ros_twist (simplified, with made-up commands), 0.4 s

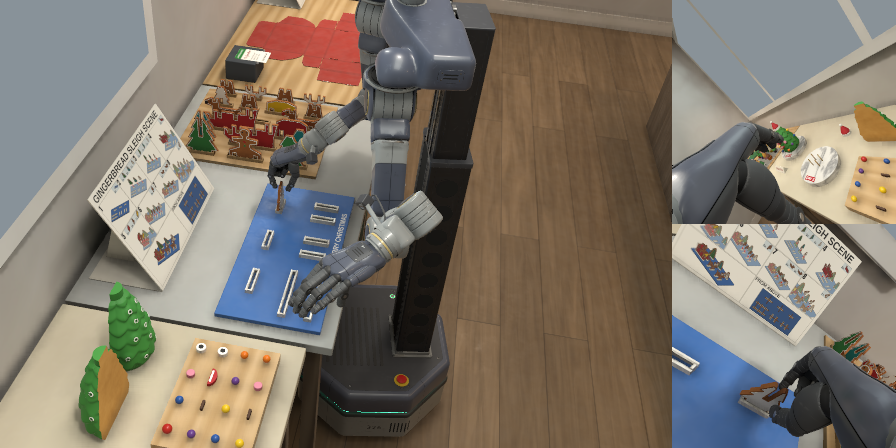R 320 7 886, 6 3 -100, 98 -21 6, 11, tips 15 29 125, 15 65 126, 6 43 72, -10 40 65, -22 39 59. L 233 697 1169, 39 27 -88, -73 -49 -48, 96, tips 15 12 123, 21 -106 124, 4 -106 125, -13 -107 122, -28 -104 102. Base. Camera 283 1578 2128, -6 -75 -66, -100 2 6

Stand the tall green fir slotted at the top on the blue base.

right_twist: {linear: {x: 0.001, y: 0.000, z: 0.041}, angular: {x: 0.00, y: 0.00, z: 0.02}}
right_gripper: {position: 0.010}
right_thumb: {thumb_x: 0.000, thumb_y: 0.000, thumb_z: 0.000}
right_index: {index_x: 0.001, index_y: -0.003, index_z: 0.000}
right_middle: {middle_x: 0.000, middle_y: 0.000, middle_z: 0.005}
right_ring: {ring_x: 0.000, ring_y: 0.000, ring_z: 0.000}
right_little: {little_x: 0.002, little_y: 0.000, little_z: 0.002}
left_twist: {linear: {x: 0.000, y: 0.000, z: 0.000}, angular: {x: 0.00, y: 0.00, z: 0.00}}
left_gripper: {position: 0.096}
left_thumb: {thumb_x: 0.000, thumb_y: 0.000, thumb_z: 0.000}
left_index: {index_x: 0.000, index_y: 0.000, index_z: 0.000}
left_middle: {middle_x: 0.000, middle_y: 0.000, middle_z: 0.000}
left_ring: {ring_x: 0.000, ring_y: 0.000, ring_z: 0.000}
left_little: {little_x: 0.000, little_y: 0.000, little_z: 0.000}
cmd_vel: {linear: {x: 0.000, y: 0.000}, angular: {z: 0.000}}
